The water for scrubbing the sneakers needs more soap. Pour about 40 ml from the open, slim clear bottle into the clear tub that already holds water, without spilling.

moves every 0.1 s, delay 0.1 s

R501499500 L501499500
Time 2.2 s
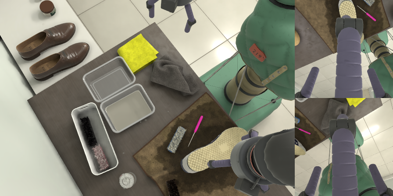C575 R519649347500600500444500583102e573550405 L550651253500600500444500583102e628557276

R500501495498500500500
R497506488495500499500
R493512477490499499500
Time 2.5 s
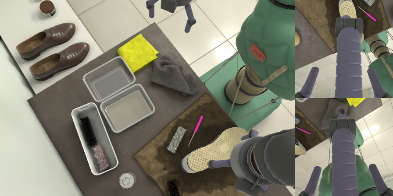C575 R518649347500600499444501583102e572550405 L550651253500600500444500583102e628557276

R489518466486499498500 L501498501
R486524456481499498500
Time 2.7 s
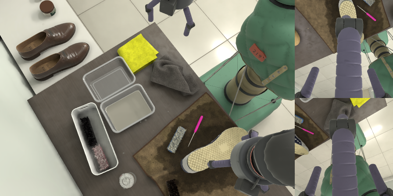C575 R517651343501600494443506582102e570551403 L550651253500600500444500583102e628557276

R483529447478499498500
R481532443475499498500
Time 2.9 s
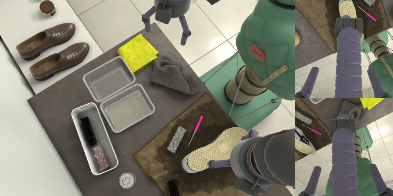C575 R515655336503599484443515581102e565554400 L550651253500600500444500583102e628557276

R479534440474498498500
R479535440474498498500
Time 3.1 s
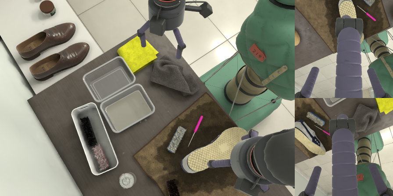C575 R512661326505596471443526578102e560557396 L550651253500600500444500583102e628557276

R479536440474499498500
R479537440474499498500
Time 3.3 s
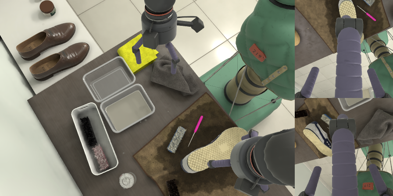C575 R508667317507591458442538572102e553563392 L550651253500600500444500583102e628557276

R480538440474499498500
R479538441473499498500
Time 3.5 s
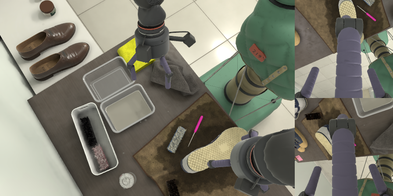C575 R505673307508584446443548566102e547570388 L550651253500600500444500583102e628557276

R480538441473499498500
R480539442474499498500
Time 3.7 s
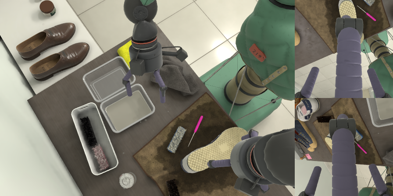C575 R501679297511576435443558558102e541579383 L550651253500600500444500583102e629557276

R480539442474499498500
R481537445475499498500
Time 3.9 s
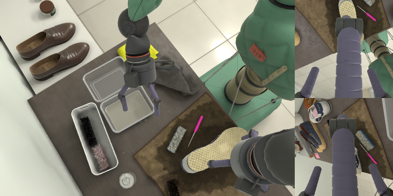C575 R498686288512566426443566549102e536589378 L550651253500600500444500583102e629557276

R483535450477500498500
R486529458480500498500
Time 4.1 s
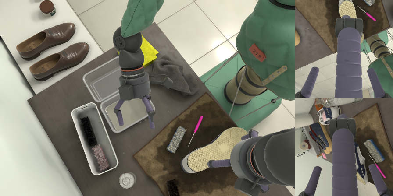C575 R495692279514555418444573540102e532601373 L550651253500600500444500583102e629557276

R489523466484500499500
R493515477488500500500
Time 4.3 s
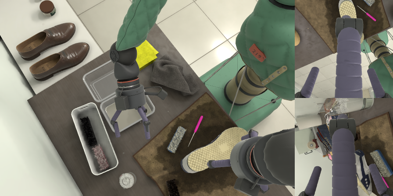C575 R492697272515546413445577532102e530611369 L550651253500600500444500583102e629557276

R496508487
R499502495
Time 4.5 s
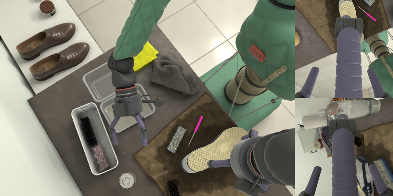C575 R491700268515541410445579527102e529616367 L550651253500600500444500583102e629557276

hold
hold
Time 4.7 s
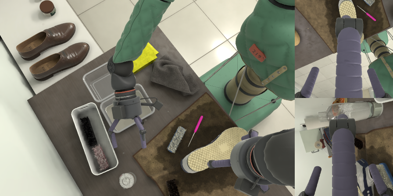C575 R490701268515539409445579525102e529617367 L550651253500600500444500583102e629557276

hold
hold
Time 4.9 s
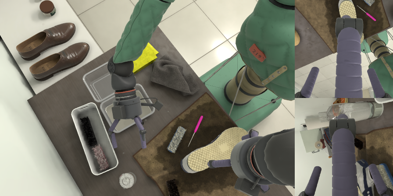C575 R490701268515539409445579525102e529617367 L550651253500600500444500583102e629557276

R501497501
R502496501
hold
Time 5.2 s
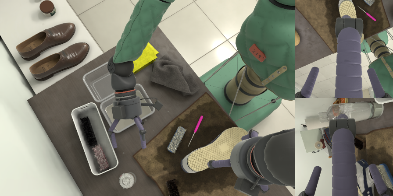C575 R490700268515539409445579525102e529616367 L550651253500600500444500583102e629557276

hold
hold
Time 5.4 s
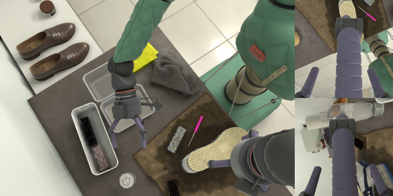C575 R491700268515539409445579525102e529616367 L550651253500600500444500583102e629557276

R500499499
R498501493
R495504485
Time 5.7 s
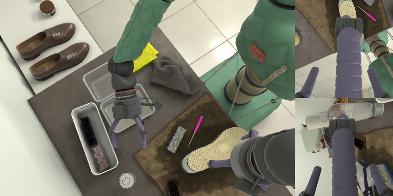C575 R490700268515539409445579525102e529617366 L550651253500600500444500583102e629557276

R493508476
R493512469
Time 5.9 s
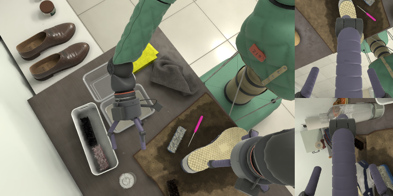C575 R489701265515539409445579525102e529620364 L550651253500600500444500583102e629557276

R495517465500500499500
R498520463
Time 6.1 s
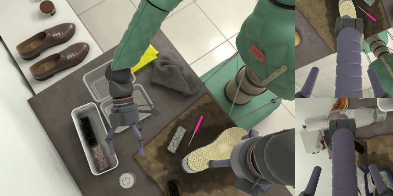C575 R488703260515539409445580525102e529625360 L550651253500600500444500583102e629557276

R501523464
R503524466
